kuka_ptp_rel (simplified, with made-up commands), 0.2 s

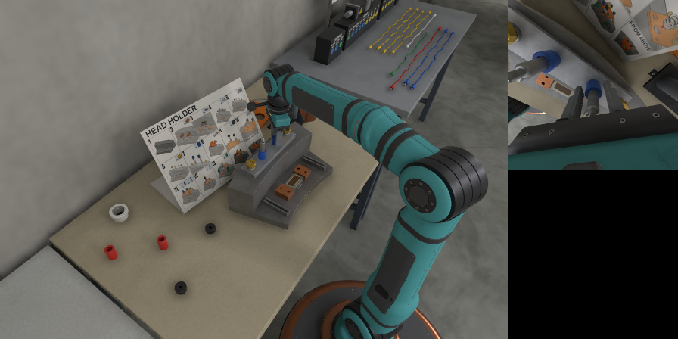R joints -10 -3 105 0 77 106, 619 98 157, 0 0 -100, 99 -11 0, 37. Base. Camera -211 488 949, 65 -24 -72, -35 -94 1

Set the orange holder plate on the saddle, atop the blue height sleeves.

PTP_REL {A1 0.06, A2 -0.21, A3 -2.61, A4 0.00, A5 2.82, A6 -0.06}
